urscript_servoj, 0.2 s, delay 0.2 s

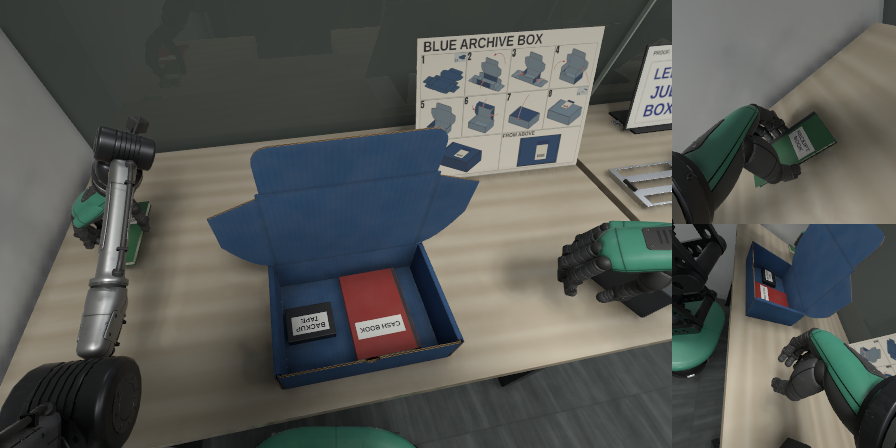R joints -27 57 36 118 98 -82 -62, 333 -359 886, 0 0 -100, 34 94 0, 27, tips 15 26 125, 21 68 125, 4 68 125, -12 68 122, -27 70 109. L joints 30 9 5 87 -32 -107 79, 503 412 809, 1 1 -100, 14 -99 0, 53, tips 15 -10 125, 21 -77 125, 4 -77 126, -12 -78 121, -27 -90 109. Torso joints 249. Base. Head 0 45. Camera 132 0 1294, 62 0 -79, 0 -100 0
servoj([-0.4676, 1.0004, 0.6229, 2.0639, 1.7102, -1.4393, -1.0851]) # right
rq_move(185) # right
set_thumb([0.015, 0.026, 0.125]) # right
set_index([0.021, 0.068, 0.125]) # right
set_middle([0.004, 0.068, 0.125]) # right
set_ring([-0.012, 0.068, 0.122]) # right
set_little([-0.027, 0.070, 0.109]) # right
servoj([0.5238, 0.1633, 0.0847, 1.5172, -0.5611, -1.8698, 1.3806]) # left
rq_move(115) # left
set_thumb([0.015, -0.010, 0.125]) # left
set_index([0.021, -0.077, 0.125]) # left
set_middle([0.004, -0.077, 0.126]) # left
set_ring([-0.012, -0.078, 0.121]) # left
set_little([-0.027, -0.090, 0.109]) # left
set_torso([0.249])
set_base([0.000, 0.000, 0.0000])
set_head([0.0004, 0.7837])

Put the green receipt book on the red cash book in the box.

servoj([-0.4676, 1.0007, 0.6193, 2.0613, 1.7092, -1.4372, -1.0873]) # right
set_ring([-0.013, 0.069, 0.122]) # right
servoj([0.4229, 0.2349, 0.0180, 1.7427, -0.3850, -1.7736, 1.0644]) # left
rq_move(155) # left
set_thumb([0.014, -0.032, 0.122]) # left
set_index([0.020, -0.064, 0.123]) # left
set_middle([0.004, -0.070, 0.124]) # left
set_ring([-0.012, -0.075, 0.121]) # left
set_head([0.0034, 0.7828])
